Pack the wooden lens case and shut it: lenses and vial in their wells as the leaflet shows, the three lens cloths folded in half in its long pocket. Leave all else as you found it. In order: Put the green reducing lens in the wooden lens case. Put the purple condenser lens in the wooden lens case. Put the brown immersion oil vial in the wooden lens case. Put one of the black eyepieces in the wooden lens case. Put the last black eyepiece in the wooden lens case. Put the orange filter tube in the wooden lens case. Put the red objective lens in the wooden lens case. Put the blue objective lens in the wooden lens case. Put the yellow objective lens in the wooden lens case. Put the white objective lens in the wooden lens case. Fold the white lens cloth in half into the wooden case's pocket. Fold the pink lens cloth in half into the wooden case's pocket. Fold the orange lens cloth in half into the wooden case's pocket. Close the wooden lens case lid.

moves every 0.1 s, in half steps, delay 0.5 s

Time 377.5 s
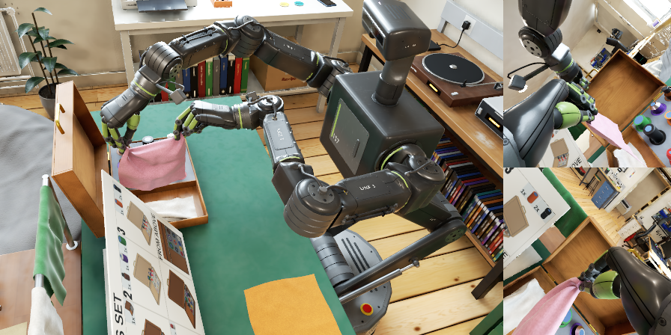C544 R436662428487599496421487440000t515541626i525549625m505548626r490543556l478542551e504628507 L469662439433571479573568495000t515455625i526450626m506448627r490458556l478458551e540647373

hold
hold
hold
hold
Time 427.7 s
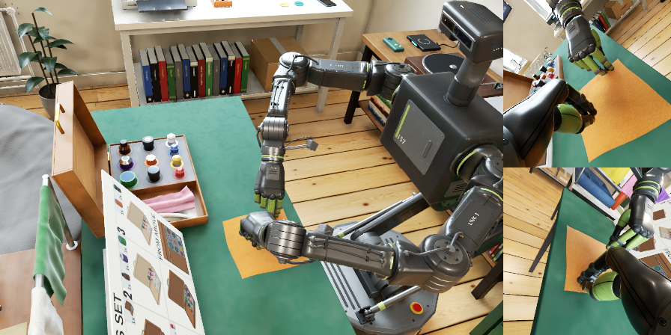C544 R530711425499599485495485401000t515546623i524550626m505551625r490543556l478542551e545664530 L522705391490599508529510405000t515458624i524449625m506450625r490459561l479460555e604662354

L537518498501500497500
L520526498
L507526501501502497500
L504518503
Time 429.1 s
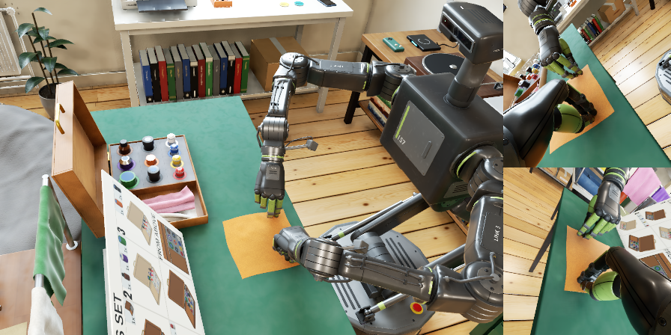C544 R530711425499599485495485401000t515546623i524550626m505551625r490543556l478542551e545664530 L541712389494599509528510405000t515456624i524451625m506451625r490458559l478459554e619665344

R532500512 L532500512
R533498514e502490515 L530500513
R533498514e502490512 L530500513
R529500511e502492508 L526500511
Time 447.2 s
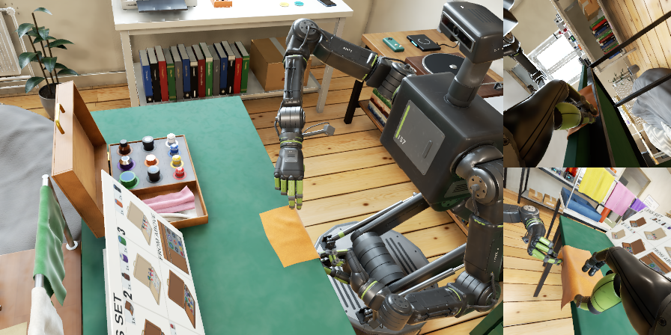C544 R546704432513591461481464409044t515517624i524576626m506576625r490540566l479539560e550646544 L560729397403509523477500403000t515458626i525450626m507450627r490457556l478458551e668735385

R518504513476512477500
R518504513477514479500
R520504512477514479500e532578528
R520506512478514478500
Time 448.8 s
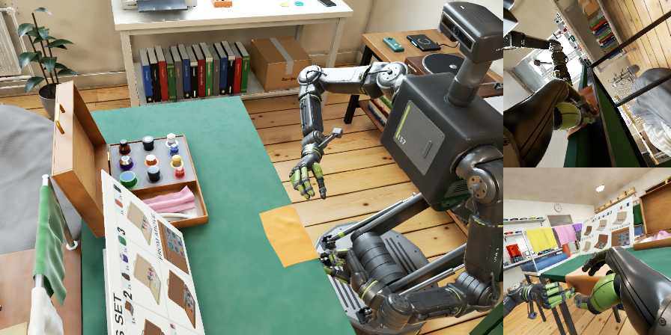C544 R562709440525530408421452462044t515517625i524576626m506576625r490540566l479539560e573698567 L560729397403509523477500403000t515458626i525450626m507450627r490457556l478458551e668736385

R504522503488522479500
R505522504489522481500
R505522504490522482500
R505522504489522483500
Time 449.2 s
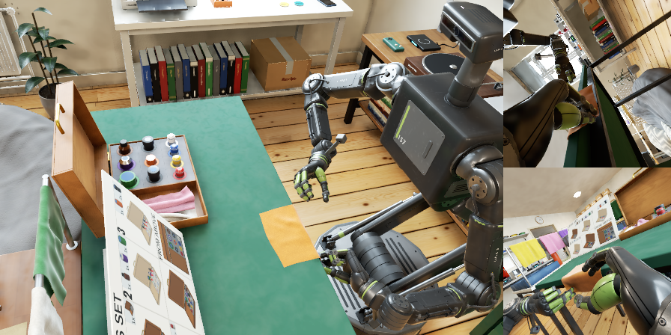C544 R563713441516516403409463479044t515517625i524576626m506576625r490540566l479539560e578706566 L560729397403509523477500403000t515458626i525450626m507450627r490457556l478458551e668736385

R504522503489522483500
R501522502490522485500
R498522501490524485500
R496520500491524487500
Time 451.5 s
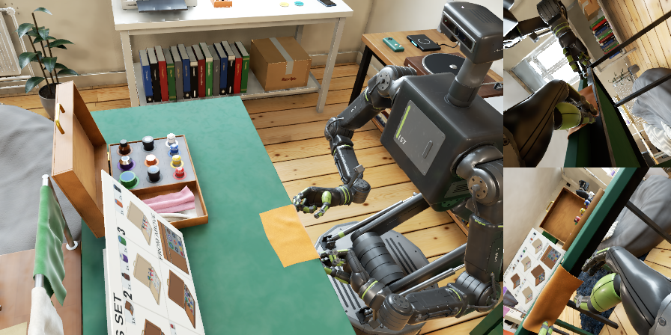C544 R558728441454490412411500546044t515517625i524576626m506576625r490540566l479539560e599733545 L560729397403509523477500403000t515458626i525450626m507450627r490457556l478458551e668736385

R484500495
R476500493
R468500492
R465500490
R464500485
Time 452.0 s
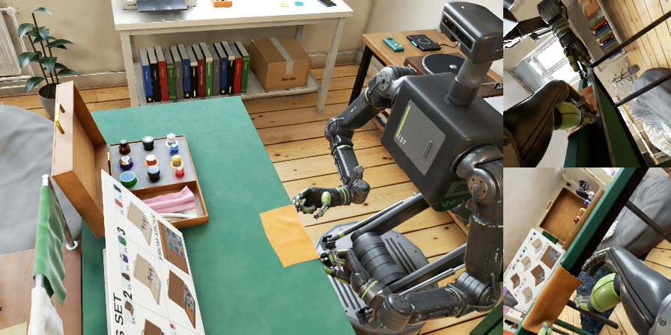C544 R558728440454490412411500546044t515517625i524576626m506576625r490540566l479539560e599733544 L560729397403509523477500403000t515458626i525450626m507450627r490457556l478458551e668736385

R476500477e480500477
R488498470
R497498470
R502498474
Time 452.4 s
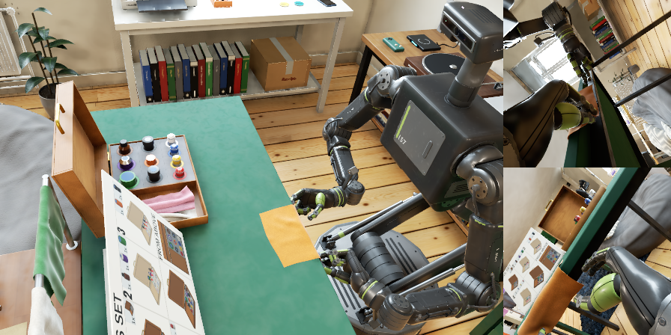C544 R552728438454490412411499546044t515517625i524576626m506576625r490540566l479539560e596733543 L560729397403509523477500403000t515458626i525450626m507450627r490457556l478458551e668736385

R504498482
R503498489
R502498495
hold
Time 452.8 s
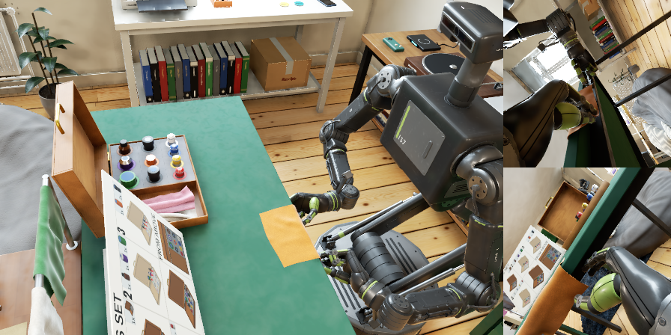C544 R548728433454490412411500546044t515517625i524576626m506576625r490540566l479539560e594733537 L560729397403509523477500403000t515458626i525450626m507450627r490457556l478458551e668736385

hold
Rt500506500i500494500m500495500
hold
Ri500494500m500495500
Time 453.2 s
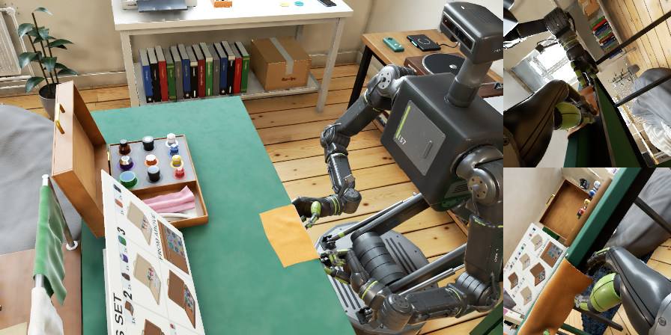C544 R549728430454490412411499546044t515517625i524576626m506576625r490540566l479539560e594734534 L560729397403509523477500403000t515458626i525450626m507450627r490457556l478458551e668736385

Rt500505500i500494500m500495500
Rt500504500i500494500m500495500
Rt500504500i500494500m500495500
Rt500505500i500494500m500495500
Rt500505500i500494500m500495500
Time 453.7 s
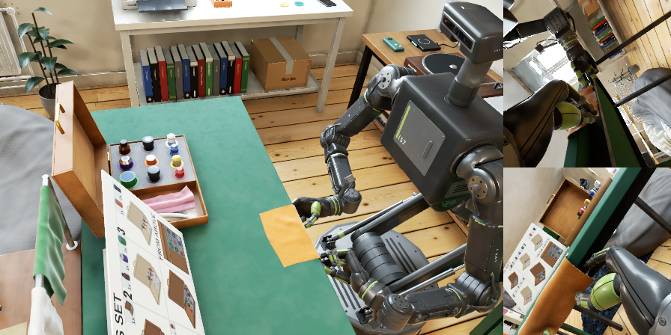C544 R549728430454490412411499546033t515523625i524570626m506571625r490540566l479539560e594734534 L560729397403509523477500403000t515458626i525450626m507450627r490457556l478458551e668736385

Rt500505500i500494500m500495500
Rt499505500i500494500m500495500
Rt499505500i500493500m500495500
Rt500505500i500493500m500495500
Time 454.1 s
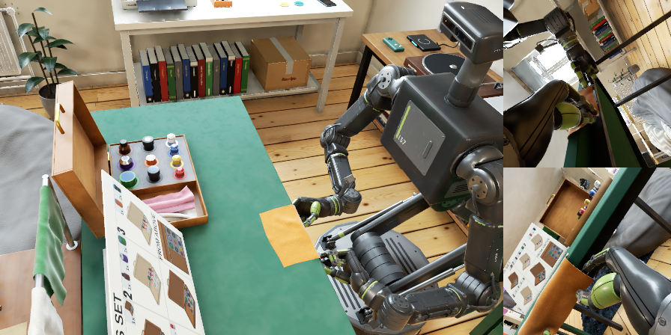C544 R549728430454490412411499546022t515527625i524563626m506565625r490540566l479539560e594734534 L560729397403509523477500403000t515458626i525450626m507450627r490457556l478458551e668736385

Rt500505500i500493499m500495500
Rt500505500i500493498m500495500
Rt500505500m500495500
Rt500506500m500494500
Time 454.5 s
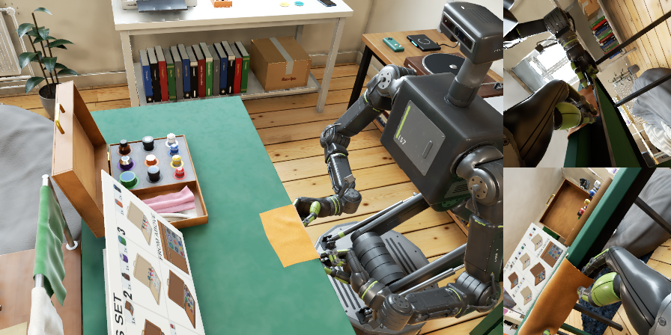C544 R549728430454490412411499546009t515534625i524556626m506559625r490540566l479539560e594734534 L560729397403509523477500403000t515458626i525450626m507450627r490457556l478458551e668736385

Rt500508499m500494499
Rm500495499
Ri498499499m500497498
Rt502512496i497496499m499494497r500500498l500500498
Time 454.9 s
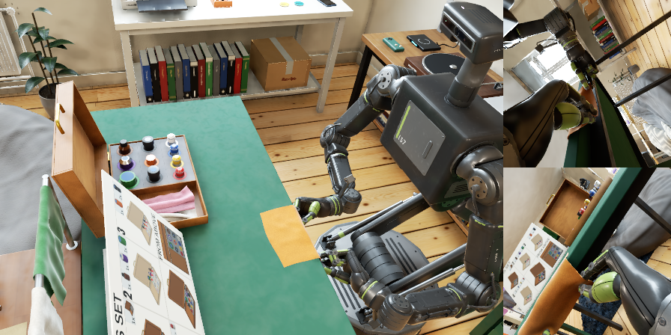C544 R549728430454490412411499546000t515538625i525549625m506553626r490540566l479539560e594734534 L560729397403509523477500403000t515458626i525450626m507450627r490457556l478458551e668736385

Rt502517493i497493497m499492495r500500497
Rt503518493i497492497m499491495l501500497
Rr500500497
Rr500500497l501501497
Ri498492497
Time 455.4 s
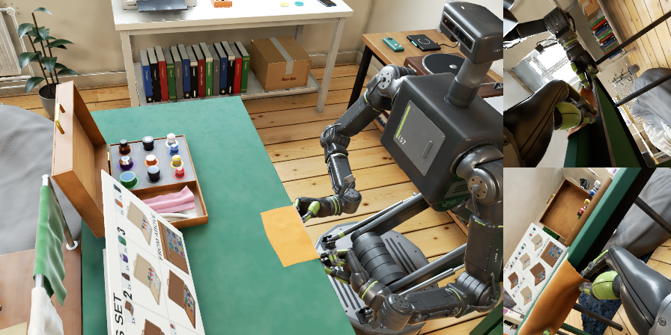C544 R549728430454490412411499546000t514540626i524550625m506551626r490540566l479539559e594734534 L560729397403509523477500403000t515458626i525450626m507450627r490457556l478458551e668736385

Rr500500497l500500498
Rl500500498
Rr500501497l500500498
Rl500501498
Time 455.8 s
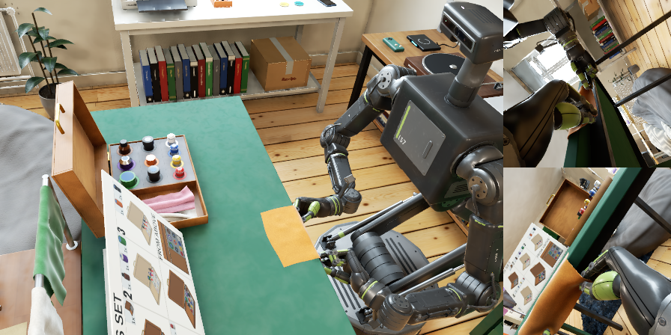C544 R549728430454490412411500546000t515542625i523550625m506549625r490540562l479539556e594734534 L560729397403509523477500403000t515458626i525450626m507450627r490457556l478458551e668736385

Rr500501498
Rl500501499
Rr499501499l500501499
hold
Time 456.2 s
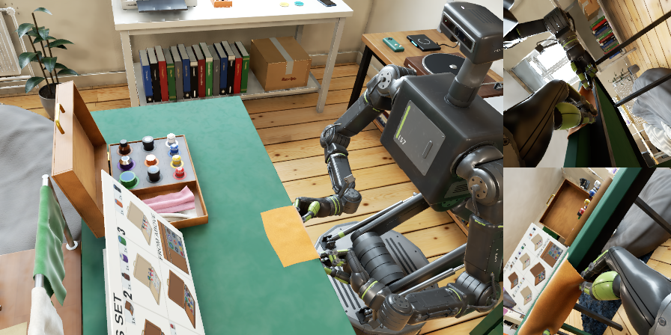C544 R549728430454490412411499546000t515542625i524550626m506549625r490541558l479540553e594734534 L560729397403509523477500403000t515458626i525450626m507450627r490457556l478458551e668736385

Rr500501499
Rr500501499
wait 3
R506498503 L506496503
R513496507 L515494506
R523494508 L523488508
R528488510 L528484510
R526478511 L524474507
R518468508 L516466505
R509462504 L509460504
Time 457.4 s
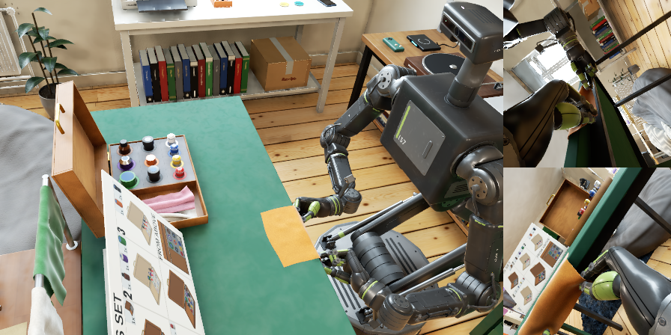C544 R550727430454490412411499546000t515542625i524550626m506549625r490543556l478541551e595734534 L561728397403509523477500403000t515458626i525450626m507450627r490457556l478458551e669735386

R502460504e490496499 L504458503
R499458503 L500456500
R498458501 L498456501
R498456501500500500500 L498456501
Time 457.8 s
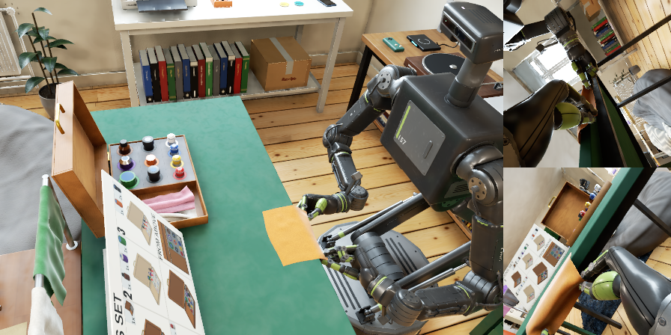C544 R556724432454490412411499546000t515542625i524550626m506549625r490543556l478541551e597735536 L566724398403509523477500403000t515458626i525450626m507450627r490457556l478458551e674734386

R498458501 L498456501
R498458501 L498458501
R498458501 L497456499
R496458500 L496456500
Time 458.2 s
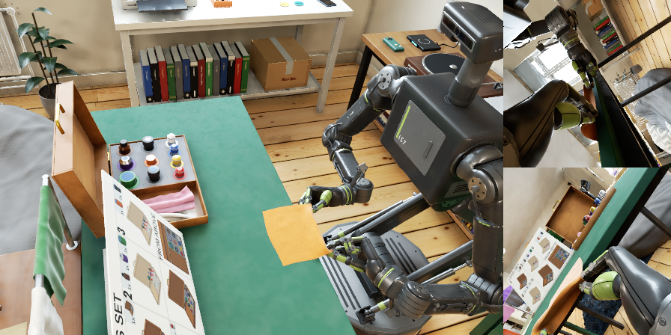C544 R556716432454490412411499546000t515542625i524550626m506549625r490543556l478541551e596734535 L567715399403510523477500403000t515458626i525450626m507450627r490457556l478458551e673733382

R496458500 L496458500
R496464500e484496488 L496464500
R496472502 L498468501499500503500
R498478501 L498478501
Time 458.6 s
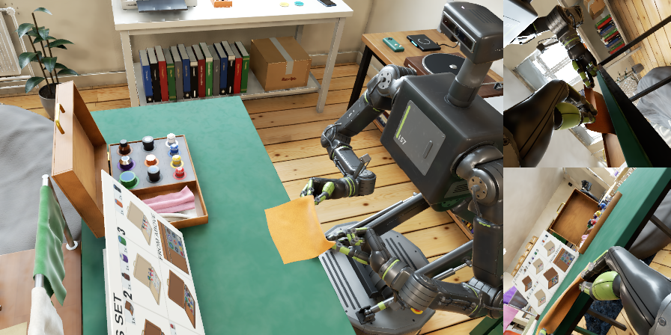C544 R556706432454490412411499546000t515542625i524550626m506549625r490543556l478541551e594734533 L567706399403510523477500403000t515458626i525450626m507450627r490457556l478458551e670732378

R498484501 L498486501
L498492501
hold
hold
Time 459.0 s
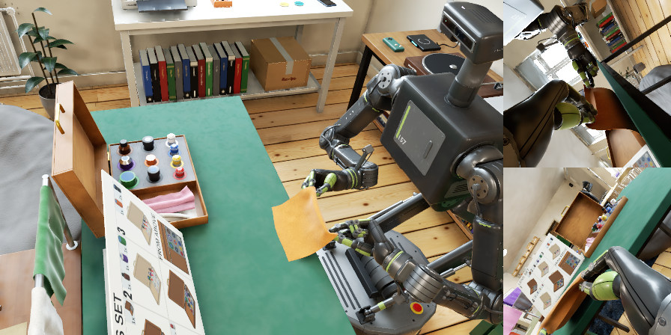C544 R556698432454490412411499546000t515542625i524550626m506549625r490543556l478541551e592734531 L566698398403509523477500403000t515458626i525450626m507450627r490457556l478458551e667730374

hold
hold
hold
L496500502
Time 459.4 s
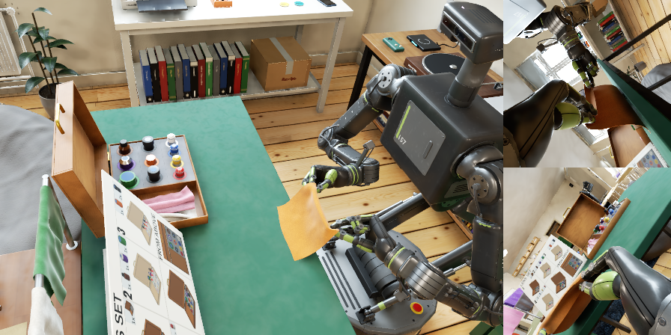C544 R556696432454490412411499546000t515542625i524550626m506549625r490543556l478541551e591734530 L566695398403509523477500403000t515458626i525450626m507450627r490457556l478458551e666730373

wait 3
R494494501501500506500 L496494502503500494500
R484488500502500512500 L494486501505502488500
R474482498504496520500 L489478501508504482500
R464478497506492527500 L485472502510504476500
R460474497507490528500 L480468502510504472500
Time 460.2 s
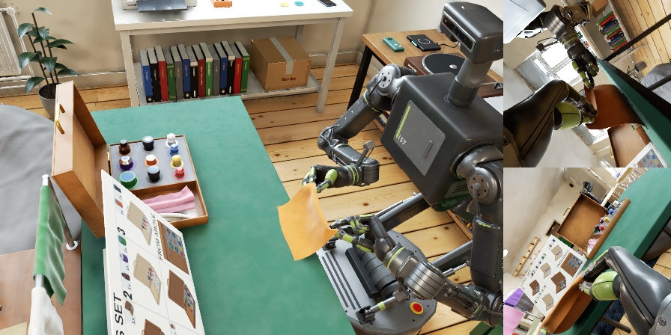C544 R556696432454490412411499546000t515542625i524550626m506549625r490543556l478541551e591734530 L566696398403509523477500403000t515458626i525450626m507450627r490457556l478458551e665730373

R460472497507490528500 L481466503510502472500
R460470497509490529500 L481466503509502470500
R460470497510488531500 L481468503509502470500
R461470496512488530500 L481468506507500471500
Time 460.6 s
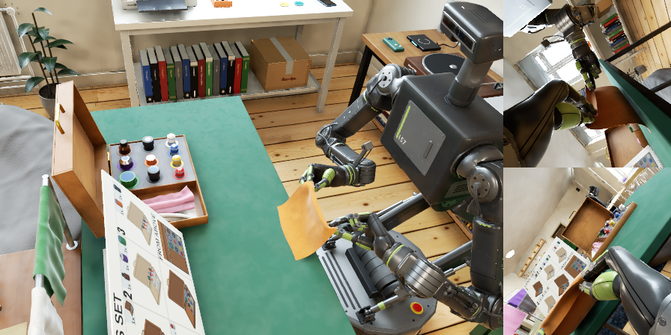C544 R552693432457487411411488545000t515542625i524550626m506549625r490543556l478541551e586730533 L564693399405517525476507403000t515458626i525450626m507450627r490457556l478458551e660726367

R461470496513488527500e456452524 L482468508505498472500
R461470496515488526500 L482466508505498472500
R461470496516488525500 L482468508503496473500
R461470496518490524500 L481470511502494474500
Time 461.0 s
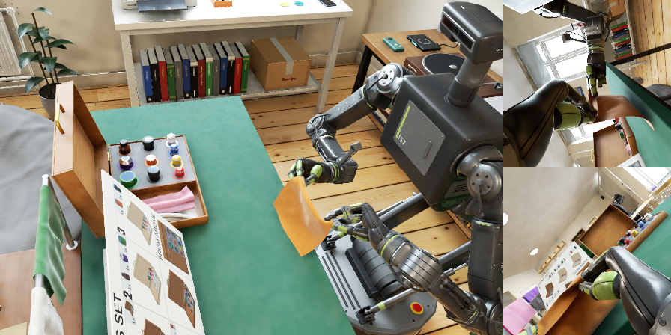C544 R544687430467485407413466537000t515542625i524550626m506549625r490543556l478541551e577723538 L560687399411536529477519405000t515458626i525450626m507450627r490457556l478458551e650718357

R464470497518490524500 L481470511500494475500
R466470496520490523500 L482470512499492478500
R465470499521490521500 L482470512498490480500
R467470498521490518500 L483472514498488485500
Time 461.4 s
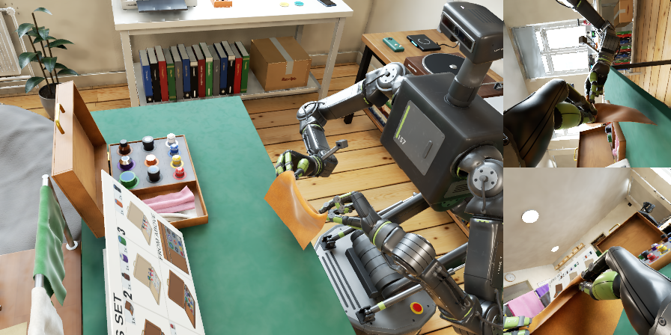C544 R536681429478489403420446524000t515542625i524550626m506549625r490543556l478541551e568713543 L556681400420553530483527405000t515458626i525450626m507450627r490457556l478458551e640709352

R467472498521490518500 L484474516497486486500
R469472497521492518500 L485476518496484489500
R469474497523492517500 L485476518497484490500
R470474499524494514500 L485476518496482493500
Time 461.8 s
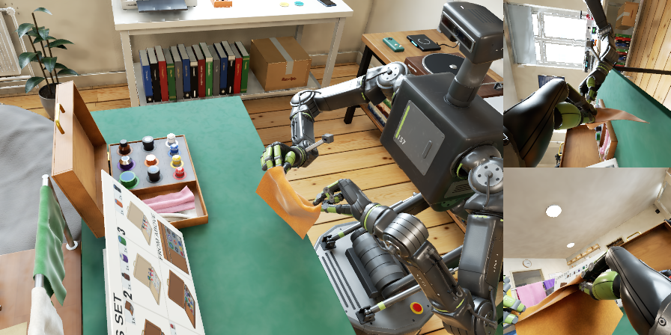C544 R528676427487500401430430510000t515542625i524550626m506549625r490543556l478541551e562703546 L552676402430566525493529405000t515458626i525450626m507450627r490457556l478458551e630700349

R470476499525494512500 L483478519497480495500
R470476499525496509500 L485480522498478496500
R470478499525496509500 L485482522499478498500
R472478499525496509500 L485482522498476501500
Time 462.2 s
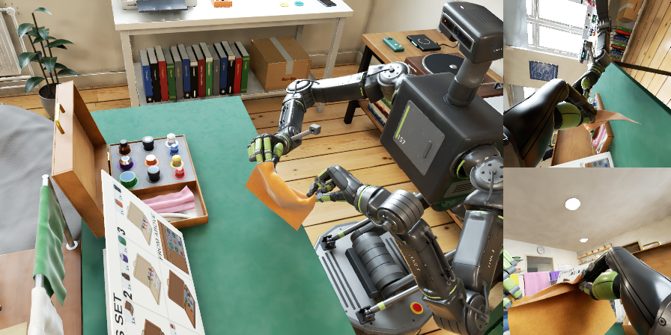C544 R521671426492514401439421493000t515542625i524550626m506549625r490543556l478541551e557694547 L548671405435574517506527404000t515458626i525450626m507450627r490457556l478458551e622693349

R472482499527498508500 L486484524498474501500
R473480501526500506500 L485486527501474502500
R473482501525500504500 L485488527503474505500
R473484501527500503500 L485490527504472507500
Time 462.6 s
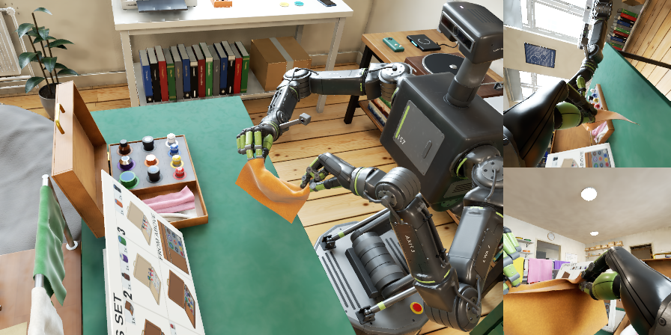C544 R515667425495532405446419476000t515542625i524550626m506549626r490543556l478541551e553681548 L544667409436577506522525406000t515458626i525450626m507450627r490457556l478458551e616688350

R475484500529502502500 L485490527507472508500
R477486499529504502500 L485492527508472510500
R477488499529504502500 L486494528509472509500
R478490501529504502500 L484494529512474509500
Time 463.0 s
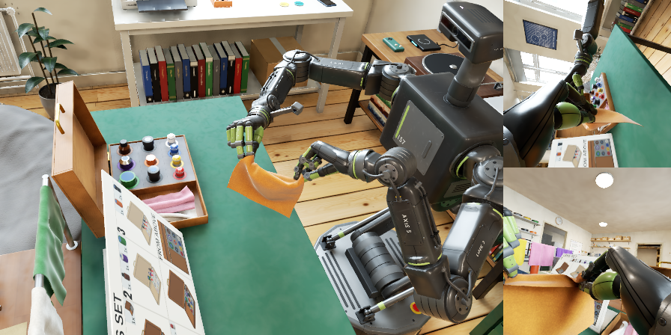C544 R509664425494549413451423460000t515542625i524550626m506550626r490543556l478541551e550664547 L540664413436576494539526412000t515457626i525450626m507450627r490457556l478458551e610685353

R479490503530506500500 L482494530513474511500
R479492503530508500500 L483496532515474510500
R479492500530510500500 L485498531516474509500
R481494499531510499500 L484498529516474509500
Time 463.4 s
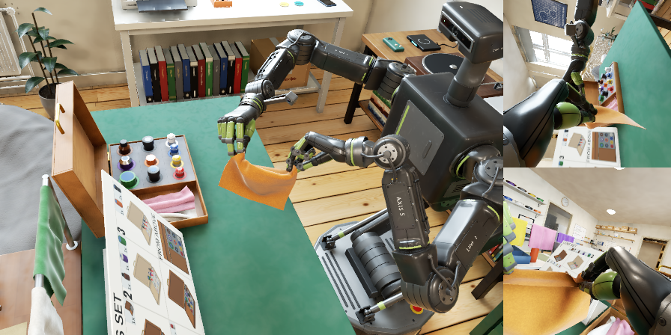C544 R503662426492565425451432446000t515542625i524550626m506550626r490543556l478541551e550646543 L536663418434573483555532423000t515457626i525449626m507450627r490457556l478458551e604685359

R482494501531512499500 L483500532518476508500
R480496502529514498500 L483500532521476509500
R481496503529514498500 L483500532521478509500
R483496502529516498500e512472448 L482500533520478507500e478502539
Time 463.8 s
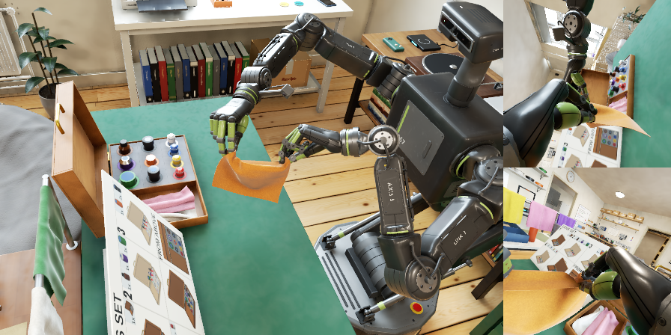C544 R498661427489580441448444435000t516542625i524550626m506550626r490543556l478541551e553631535 L532662424433571478566544439000t516457626i525449626m507450627r490457556l478458551e597687367

R483496502529518498500e508482448 L482500533522480506500e479490532
R483498502528520496500e505490447 L481498531522480506500e479494537
R485498502525522495500e503496448 L481498531522482506500
R488498502520520496500e501502456 L483498528521484505500
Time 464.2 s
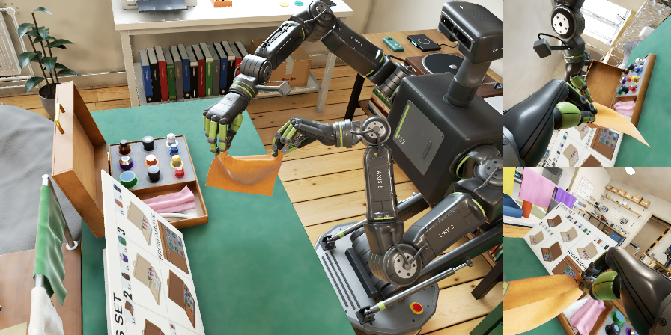C544 R493661428486591461441460430000t516542625i524550626m506550626r490543556l478541551e556621525 L527662430433570476572556459000t516457626i525449626m507450627r490457556l478458551e592690377

R489498501516516496500e499508464 L488500523518488504500
R492498502512512498500e496510472 L493500516512492505500
R497498499508510498500e498508480 L496500509506494503500
R500498500 L498498505
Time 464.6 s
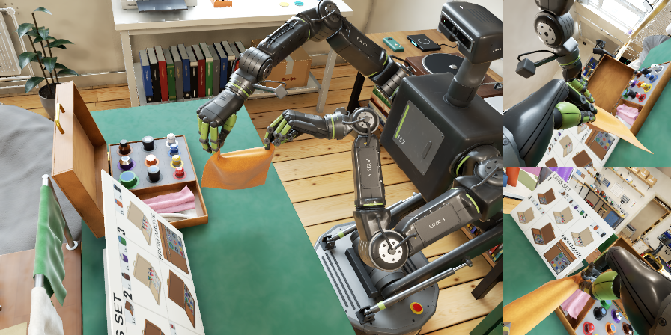C544 R489661430485597482430476432000t516542625i524550626m506549626r490543556l478541551e558618515 L522662437433570477574564480000t516457626i525449626m507450627r490457556l478458551e587688385

hold
hold
hold
hold
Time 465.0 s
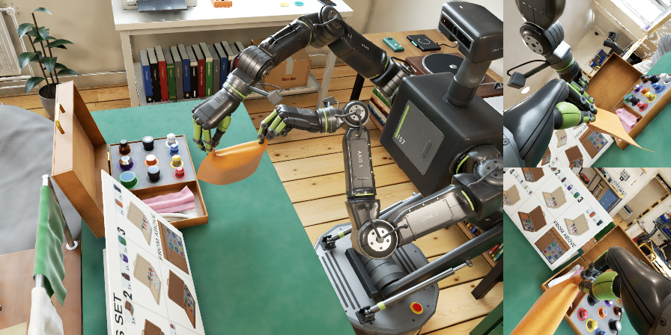C544 R486661431486599494422486439000t516542625i524550626m506549626r490543556l478541551e558619509 L519662441432571479573568493000t516457626i525449626m507450627r490457556l478458551e586690390

L504498500
R504496500 L506496499
hold
hold
